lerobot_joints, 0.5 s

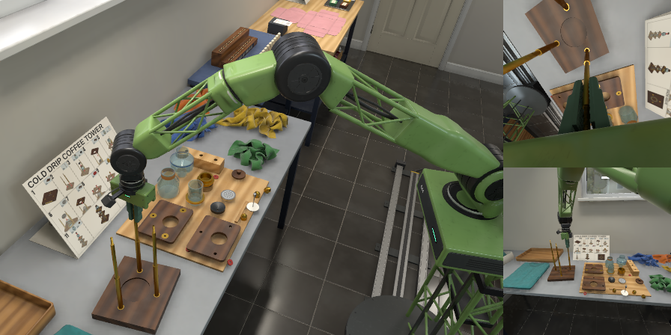R joints -14 59 69 0 51 120, 1035 243 255, 0 0 -100, 96 -28 0, 9. Torso joints 816. Base. Camera 693 1087 1189, 3 -78 -63, -99 -13 10
{"j1.pos": -14.0, "j2.pos": 59.3, "j3.pos": 69.4, "j4.pos": -0.1, "j5.pos": 51.4, "j6.pos": 120.5, "grip.pos": 9, "t1.pos": 815.6, "forward.pos": 0.0, "left.pos": 0.0, "turn_left.pos": 0.0}

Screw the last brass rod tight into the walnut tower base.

{"j1.pos": -13.9, "j2.pos": 59.3, "j3.pos": 69.4, "j4.pos": 0.5, "j5.pos": 51.4, "j6.pos": 165.3, "grip.pos": 0, "t1.pos": 815.6, "forward.pos": 0.0, "left.pos": -0.1, "turn_left.pos": 0.0}
